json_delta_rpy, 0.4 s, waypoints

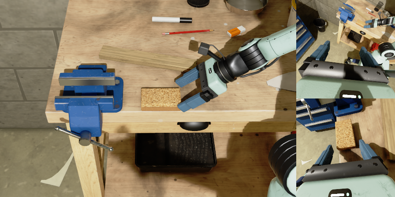R 168 -459 36, 76 1 -64, 1 -100 0, 82. L 273 70 308, 20 -77 -61, -95 -30 7, 94. Camera 264 297 864, 0 -67 -75, -100 1 0

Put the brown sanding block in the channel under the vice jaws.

{"right": {"position": {"x": 2.0, "y": -1.0, "z": -14.9}, "rotation": {"roll": -0.4, "pitch": -0.3, "yaw": 0.5}, "grip": 0.78}, "left": {"position": {"x": -0.2, "y": 0.1, "z": 0.0}}}
